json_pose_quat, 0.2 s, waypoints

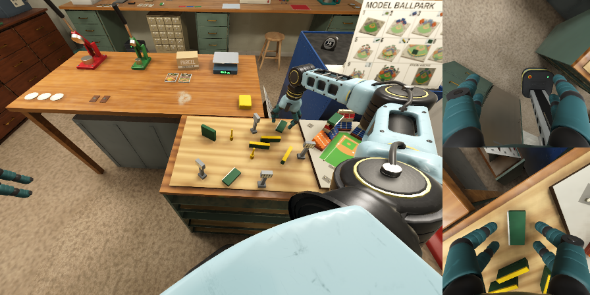R 436 -580 49, 0 0 -100, -91 -42 0, 59, tips 18 -38 131, 19 37 131, -19 37 131, -19 -38 131. L 466 306 248, 0 0 -100, 0 -100 0, 112, tips 19 66 131, 19 -66 131, -19 -66 131, -19 66 131. Base. Head -32 53. Camera 116 -40 579, 51 -32 -80, -53 -85 0
{"right": {"position": [0.436, -0.580, 0.049], "rotation": [0.002, 0.843, -0.538, -0.001], "gripper": 0.059, "thumb": [0.018, -0.038, 0.131], "index": [0.019, 0.037, 0.131], "middle": [-0.019, 0.037, 0.131], "ring": [-0.019, -0.038, 0.131]}, "left": {"position": [0.466, 0.306, 0.248], "rotation": [0.000, -1.000, 0.000, 0.001], "gripper": 0.112, "thumb": [0.019, 0.066, 0.131], "index": [0.019, -0.066, 0.131], "middle": [-0.019, -0.066, 0.131], "ring": [-0.019, 0.066, 0.131]}, "base": [0.000, 0.000, 0.000], "head": [-0.560, 0.918]}

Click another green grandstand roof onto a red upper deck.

{"right": {"position": [0.435, -0.580, 0.041], "rotation": [0.002, 0.843, -0.538, 0.000], "gripper": 0.050, "thumb": [0.018, -0.033, 0.131], "index": [0.019, 0.032, 0.131], "middle": [-0.019, 0.032, 0.131], "ring": [-0.019, -0.033, 0.131]}, "left": {"position": [0.467, 0.306, 0.248]}, "head": [-0.558, 0.919]}
